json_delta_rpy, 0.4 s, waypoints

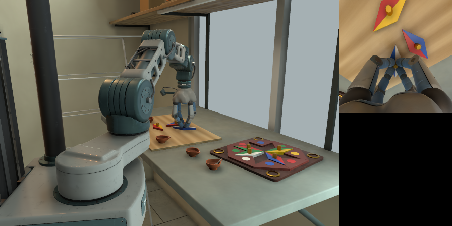R 363 598 36, 0 0 -100, 91 41 0, 10, tips 0 -15 158, 15 0 158, 0 15 158, -15 0 157. Base. Camera 175 -570 368, 10 97 -23, 99 -11 -2

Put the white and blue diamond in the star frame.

{"arm": {"position": {"x": -0.1, "y": 0.2, "z": 5.2}, "rotation": {"roll": 0.0, "pitch": 0.0, "yaw": 0.5}, "grip": 0.00, "thumb": {"thumb_x": 0.0, "thumb_y": 6.0, "thumb_z": -3.0}, "index": {"index_x": -7.8, "index_y": 0.0, "index_z": -3.6}, "middle": {"middle_x": 0.0, "middle_y": -8.8, "middle_z": -4.3}, "ring": {"ring_x": 6.8, "ring_y": 0.0, "ring_z": -3.6}}, "base": {"forward": 0.1, "left": 0.0, "turn_left": 0.0}}
